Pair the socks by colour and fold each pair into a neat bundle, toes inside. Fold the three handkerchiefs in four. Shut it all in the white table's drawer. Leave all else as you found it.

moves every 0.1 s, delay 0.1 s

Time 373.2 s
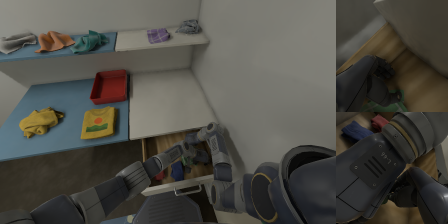C552 R538702335506599514401507491000t511544624i521552626m501552626r488547621l472549609e551635260 L552709309510599497401510501043t515483624i521424625m504424626r488424622l472422609e471621270 E490552

L500500498500499499500t500489500i500508500m500506500r500511500l501511500
L501499499t500496500i500505500m500505500r500505500
L501499499500499500500t500497500
L501500499500499500500t500498499i500503499m500502499r500505500l500505500
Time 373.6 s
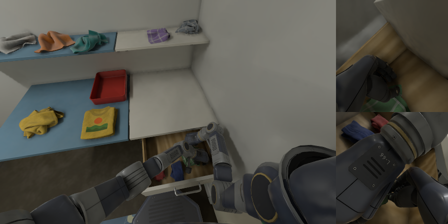C552 R538702335506599514401507491000t511544624i521552626m501552626r488547621l472549609e551635259 L552709309511599496401511500018t515470624i521437626m504436626r488438622l473435610e472621270 E490552

L501499500t501487496i500508498m500504498r500506500l500506500
L501499500500499499500t500499500i500501500m500501500r500499500l500499500
L502499499i500498501m500500501r500497500
L501500499500499500500
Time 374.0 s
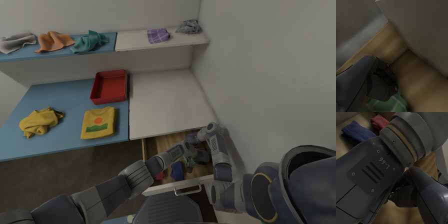C552 R538702335506599514401507491000t511544624i521552626m501552626r488547621l472549609e551635259 L553709309511599496401511499007t516463623i521443624m504440624r487442622l473441610e474620270 E490552

L501500499m500499500
Lt499502501
Lt499502501
hold
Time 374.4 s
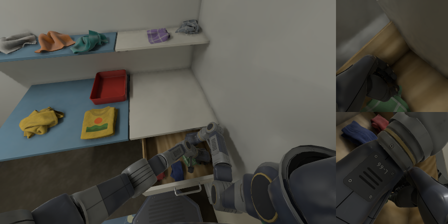C552 R538702335506599515401507491000t511544624i521552626m501552626r488547621l472549609e551635260 L555710310511599496401511498013t516467624i521439626m504439625r487439622l473436610e477618271 E490552

hold
L497498498t499511500i500492500m500492500r500492500l500492500
L497495497501500501500t498519500i500486500m500486500r500490500l500487500
L497492497t499520499r500490500l500488500
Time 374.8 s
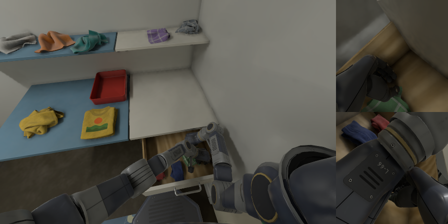C552 R538702335506599514401507491000t511544624i521552626m501552626r488547621l472549609e551635260 L555709310511599496401511498016t515469625i521438626m504437625r487437622l473435610e476618271 E490552

L497489497501500501500t500509500r500492500
L497489497502500502500t501500500
L495491498502500502500t501496500
L492493498501500502500
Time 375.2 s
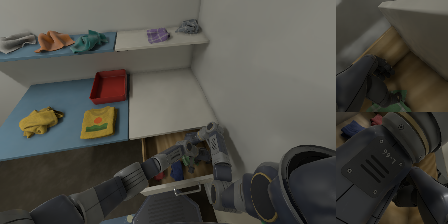C552 R538702335506599514401507491000t511544624i521552626m501552626r488547621l472549609e551635259 L554706309508600498400508498045t514485624i521425626m504425625r487425622l473423610e469622269 E490552

L489494498501501503500
L487494499502501503500t500499500
L486496499502500503500
L487498498501500503500
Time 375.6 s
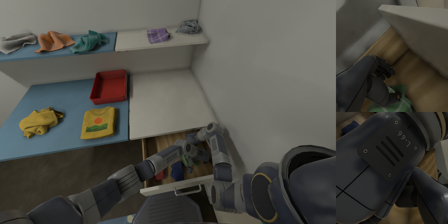C552 R538702335506599514401507491000t511544624i521552626m501552626r488547621l472549609e551635259 L549703309504600501400504499042t515482624i521425626m504425625r487425622l473423610e463625268 E490552

L490500499501501503500
L491504500501501502500
L493507500501500502500
L494507499
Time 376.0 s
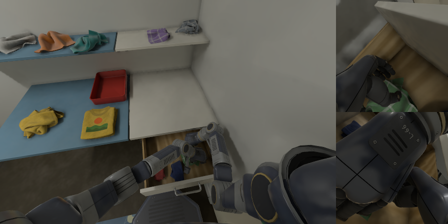C552 R538702335506599514401507491000t511544624i521552626m501552626r488547621l472549609e551635259 L545704310500600502400500499042t515482624i521425626m504425625r487425622l473423610e460626267 E490552

L496506499501500501500
L497504499
hold
hold
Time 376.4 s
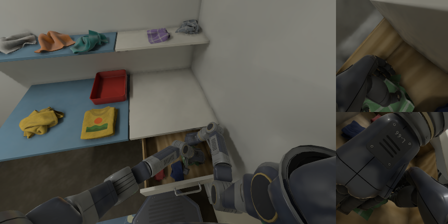C552 R538702335506599514401507491000t511544624i521552626m501552626r488547621l472549609e551635259 L544706310498600503400498499042t515482624i521425626m504425625r487425622l473423610e461626267 E490552

hold
hold
L500500499
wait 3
L497500499t500504500i500496500m500496500r500496500l500495500
L494500499500501500500
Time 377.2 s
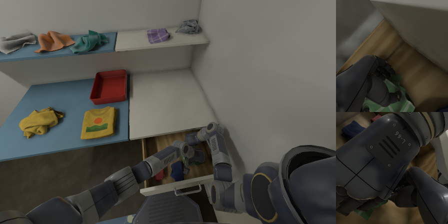C552 R538702335506599514401507491000t511544624i521552626m501552626r488547621l472549609e551635259 L544706310498600503400498499042t515482624i521425626m504425625r487425622l473423610e461626267 E490552

L492500499500502501500
L492500500500503501500
L494500500500503500500
L495500499500502500500
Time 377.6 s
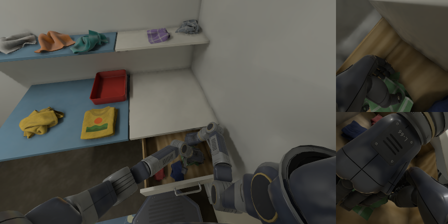C552 R538702335506599514401507491000t511544624i521552626m501552626r488547621l472549609e551635259 L542706310498600503400498501049t515485624i521421626m504421625r487421622l473418610e459626267 E490552

L496502499
L498504499
L499505499
L499506499
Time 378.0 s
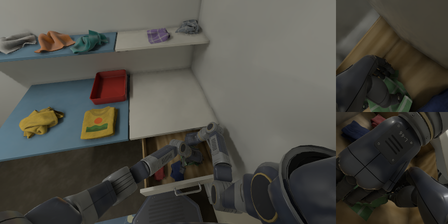C552 R538702335506599514401507491000t511544624i521552626m501552626r488547621l472549609e551635259 L540707310497600503400497504049t515485624i521421626m504421625r487421622l473418610e459626267 E490552

L499506499
L499504499
hold
L499501498
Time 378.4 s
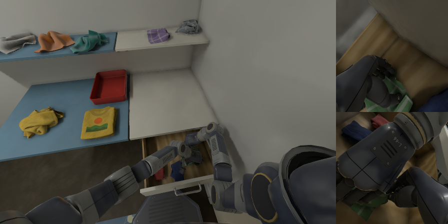C552 R538702335506599514401507491000t511544624i521552626m501552626r488547621l472549609e551635259 L540709310497600503400497504049t515485624i521421626m504421625r487421622l473418610e461626267 E490552

hold
hold
Li500499500
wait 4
L498501499
hold
L499502499
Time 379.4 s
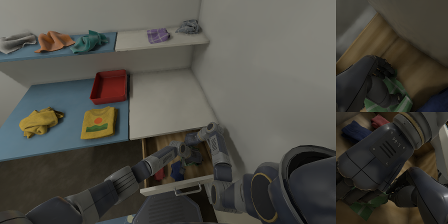C552 R538702335506599514401507491000t511544624i521552626m501552626r488547621l472549609e551635259 L540710310498600503400498504050t515486624i521421626m504421625r487421622l473418610e461626267 E490552

hold
L498502498i500499500
hold
L498503499
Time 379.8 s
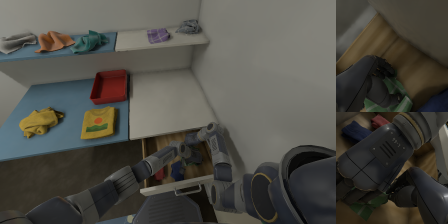C552 R538702335506599514401507491000t511544624i521552626m501552626r488547621l472549609e551635260 L540710310498600503400498504049t515486624i521421625m504421625r487421622l473418610e461626267 E490552

hold
L498503498501501501500m500499500
hold
L498503498500500501500
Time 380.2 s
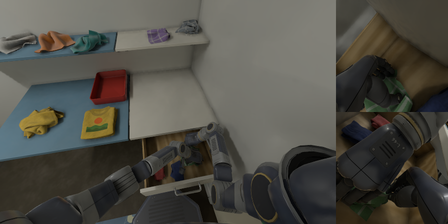C552 R538702335506599515401507491000t511544624i521552626m501552626r488547621l472549609e551635260 L540710310498600504400498505049t515486624i521421625m504421625r487421622l473418610e461626267 E490552

hold
Li500498500
Lt500508500i500489500m500490500r500491500l500492499
L499502499t500511500i500484499m499485500r500488500
Li500483499m499485500
L500502498t500506500i500488499m500489500
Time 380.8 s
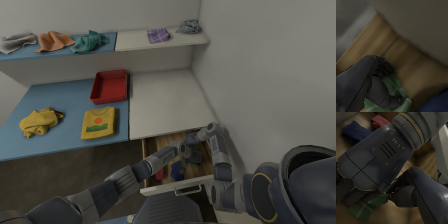C552 R538702335506599515401507491000t511544624i521552626m501552626r488547621l472549609e552635260 L540710310498600503400498504067t515493624i521410625m504411625r487411622l472411609e461626267 E490552

L500501498t500504500i500496500m500492500l500499500
L500501498t501504500i500504501
L501501499t501504500i500507501l500498499
L501502499m500497501
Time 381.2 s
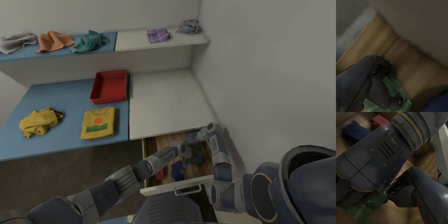C552 R538702335506599514401507491000t511544624i521552626m501552626r488547621l472549609e551635260 L541710310498600503400498504075t514496624i521406625m504406625r487409622l472409609e461626267 E490552

Lt501496501m500500501r500503500l500501500
Lt501489501i500504501m500502501
Lt501484500i500506501m500504501
Lt501486499i500507501m500504500
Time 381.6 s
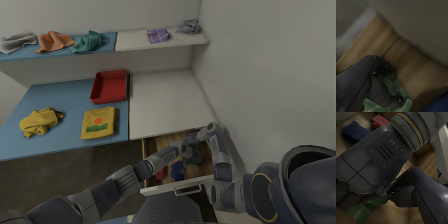C552 R538702335506599515401507491000t511544624i521552626m501552626r488547621l472549609e551635260 L542710310498600504400498504070t515493625i521409625m504407625r487411622l473413610e462625268 E490552

Lt500491499i500506500m500504500r500502500l499498499
Lt500496499i500506500m500506500r500506500l499502499
Lt499500500m500505500r500507500l499503499
Li500505500m500505500r500507500l500504499
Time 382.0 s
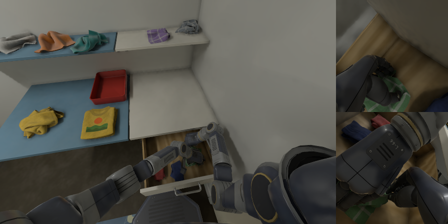C552 R538702335506599514401507491000t511544624i521552626m501552626r488547621l472549609e551635260 L542710310498600503400498504052t516480624i521414626m504413625r487415622l473415610e462625268 E490552

Lt500502500l500503499
Lt500502500r500503500
Lr500502500l500502500
Lt500502500
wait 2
Lt500501500
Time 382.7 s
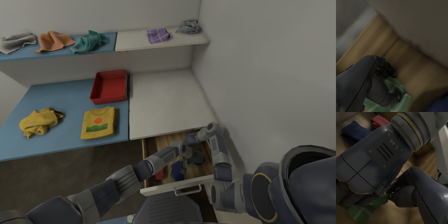C552 R538702335506599515401507491000t511544624i521552626m501552626r488547621l472549609e551635260 L542710310498600503400498504052t515483624i521415626m504416625r487422622l473420609e462625268 E490552

Li500503500
Lt500501500
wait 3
L497497499
L497492499
L499488499
L499488498
